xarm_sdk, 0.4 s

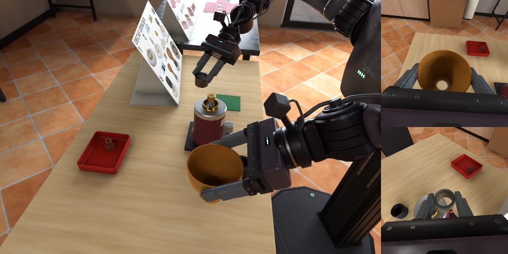R 545 -174 224, 64 49 -59, 61 -79 0, 41. L 604 228 284, 79 -24 -56, -29 -96 0, 94. Base. Camera 693 513 641, -12 -74 -67, -99 15 2
right.set_servo_cartesian([544.6, -174.5, 224.2, 179.9, -53.6, 37.5])
right.set_gripper_position(314)
left.set_servo_cartesian([604.2, 228.3, 283.6, 179.9, -56.2, -17.0])
left.set_gripper_position(729)
base.move(0.0, 0.0, 0.0)

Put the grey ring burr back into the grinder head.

right.set_servo_cartesian([522.6, -132.0, 222.9, 180.0, -54.9, 44.1])
right.set_gripper_position(238)
left.set_servo_cartesian([603.8, 229.0, 284.0, 179.8, -56.2, -16.9])
left.set_gripper_position(683)
base.move(0.1, 0.0, 0.0)
